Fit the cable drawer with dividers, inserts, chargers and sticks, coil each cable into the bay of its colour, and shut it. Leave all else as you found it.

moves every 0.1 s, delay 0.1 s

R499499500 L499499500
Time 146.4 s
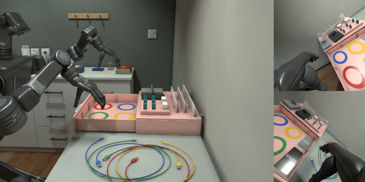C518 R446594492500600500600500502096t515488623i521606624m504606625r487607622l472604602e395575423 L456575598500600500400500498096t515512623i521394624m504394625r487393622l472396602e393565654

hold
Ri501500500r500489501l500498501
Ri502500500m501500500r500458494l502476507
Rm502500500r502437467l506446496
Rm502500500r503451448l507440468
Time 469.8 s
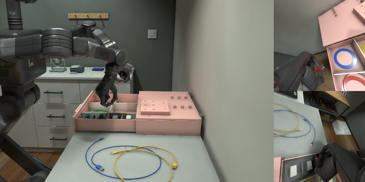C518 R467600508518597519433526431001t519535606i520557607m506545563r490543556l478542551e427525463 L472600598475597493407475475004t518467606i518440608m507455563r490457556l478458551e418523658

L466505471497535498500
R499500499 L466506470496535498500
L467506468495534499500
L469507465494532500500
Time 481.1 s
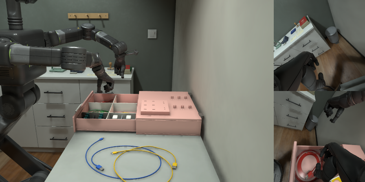C518 R451607577489599487563517576011t517528606i517566608m506543574r490540566l479539560e434540486 L474602632501598479505479402015t517474606i517432608m507456574r490460566l479460559e415528662

R533489463499520500500
R535494460500522500500 L499498497
R537496458500523500500 L499498492
R537497459500522500500 L498499483
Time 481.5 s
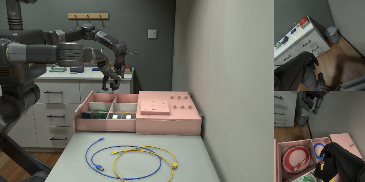C518 R462603564485598489579518559011t517528606i517566608m506543574r490540566l478539560e433537478 L474602632501598479505479402015t517474606i517432608m507456574r490460566l479460559e415528662

R537497458500522500500 L497499470
R537497458500523500500 L497499457
R537496458499523500500 L497498448
R537496458499523500500 L497498444
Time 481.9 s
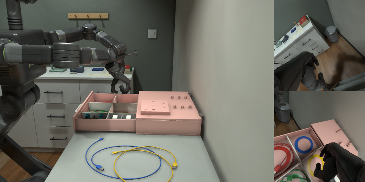C518 R477602549482598494593519533011t517528606i517566608m506543574r490540566l478539560e431537471 L474602622501598479505479402015t517474606i517432608m507456574r490460566l479460559e419527658

R537496459500522500500 L497498443
R536497459500522500500 L497499444e523499462
R537497459500523500500 L496499443e522499459
R537497459500523500500 L496498443
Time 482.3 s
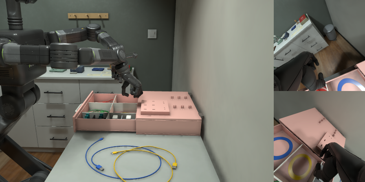C518 R492601532480598499598520503011t517528606i517566608m506543574r490540566l478539560e430537468 L473602600501598480506479402015t517474606i517432608m507456574r490460566l479460559e429528644

R537496459500523500500 L496498443
R536496460500522500500 L497499444
R533497462500521500500 L497499444
R531497465499519500500 L496499444
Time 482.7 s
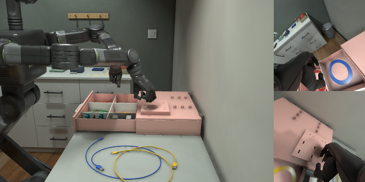C518 R506600516480598506594521472011t517528606i517566608m506543574r490540566l478539560e431537470 L471602578501598480506480402015t517474606i517432608m507456574r490460566l479460559e436528627

R524497473499515500500 L497498447500500499500
R516497482500510500500 L497499452
R506498492500505499500 L497499464
L497499475
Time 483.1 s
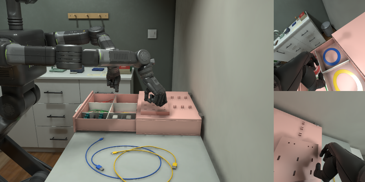C518 R517600505481598510586522453011t517528606i517566608m506543574r490540566l478539560e433539477 L470602557501598480506480402015t517474606i517432608m507456574r490460566l479460559e439530609

R499498501 L498499488
R499498501 L499499496
hold
hold
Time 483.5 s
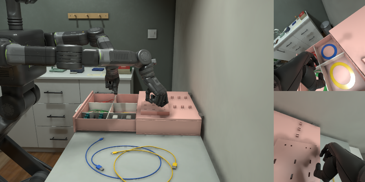C518 R517600504482598510585521451011t517528606i517566608m506543574r490540566l478539560e433539477 L470602549501598480506480402015t517474606i517432608m507456574r490460566l479460559e439531602

hold
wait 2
L499499502
hold
R499498502
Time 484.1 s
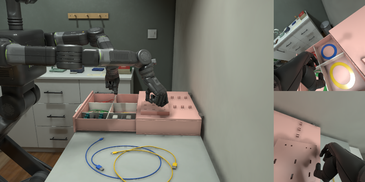C518 R517600504482598510585521451011t517528606i517566608m506543574r490540566l478539560e433539477 L470602550501598480506480402015t517474606i517432608m507456574r490460566l479460559e439531602

hold
R498498501
hold
B500498501
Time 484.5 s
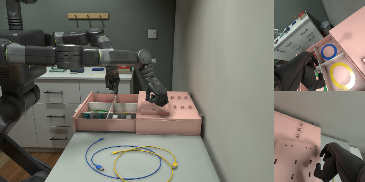C518 R517600504482598510585521451011t517528606i517566608m506543574r490540566l478539560e433539477 L470602550501598480506480402015t517474606i517432608m507456574r490460566l479460559e439531603

B500493502
R499499500 B500485504
B499477507
B499470510
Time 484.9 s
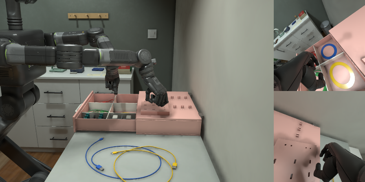C518 R518599503482598510585520452011t517528606i517566608m506543574r490540566l478539560e433539472 L470602548501598479506479402015t517474606i517432608m507456574r490460566l479460559e438531598

B500463512
L499498499 B500456513
B499450515
B499445517
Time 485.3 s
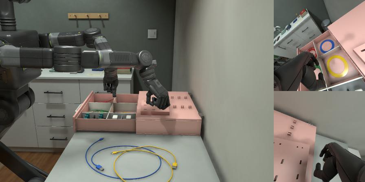C518 R518600491482598509587520455011t517528606i517566608m506543574r490540566l478539560e436539458 L469602535502598479510479403015t517474606i517432608m507456574r490460566l479460559e435531583

B500442518
B500438519
B500435520
B499435521
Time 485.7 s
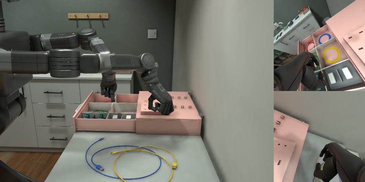C518 R520599475481598508589520460011t517528606i517566608m506543574r490540566l478539560e440539437 L469602516503598480515479403015t517474606i517432608m507456574r490460566l479460559e432531562

B499434521
B500433521
B500435520
B500437519
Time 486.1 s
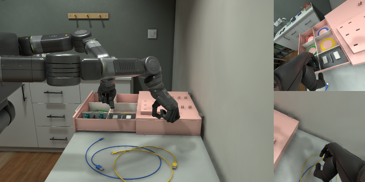C518 R523599460481598507591520465011t517528606i517566608m506543574r490540566l478539560e444539420 L469602497504598480520480404015t517474606i517432608m507456574r490460566l479460559e430531545

B499441518
B499446517
L498499502 B499451515
B500457513
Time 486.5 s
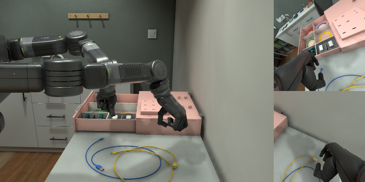C518 R527600443480598506593521470011t517528606i517566608m506543574r490540566l478539560e450539400 L471602478505598481526480405015t517474606i517432608m507456574r490460566l479460559e430531524

B500463512
B500470510
B499478507
B500486504
